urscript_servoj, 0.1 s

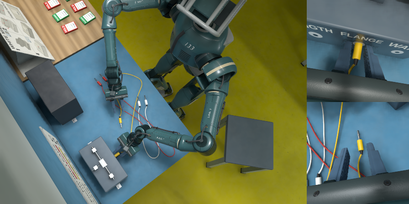R joints 95 10 -122 86 -67 15 -19, 488 118 883, 15 69 -70, 98 -21 0, 32. L joints 92 54 -123 100 30 -47 -86, 580 325 855, 69 15 -71, 21 -98 0, 23. Torso joints 388. Base. Camera 613 500 2227, -22 -25 -94, -90 41 10
servoj([1.6562, 0.1798, -2.1248, 1.5002, -1.1624, 0.2659, -0.3303]) # right
rq_move(182) # right
servoj([1.6022, 0.9380, -2.1427, 1.7422, 0.5194, -0.8266, -1.4962]) # left
rq_move(201) # left
set_torso([0.388])
set_base([0.000, 0.000, 0.0000])

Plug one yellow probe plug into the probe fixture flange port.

servoj([1.5818, 0.1003, -2.1418, 1.3925, -1.1755, 0.2347, -0.3244]) # right
servoj([1.6067, 0.9453, -2.1429, 1.7563, 0.5156, -0.8348, -1.4953]) # left
rq_move(182) # left
set_base([0.000, 0.000, 0.0002])
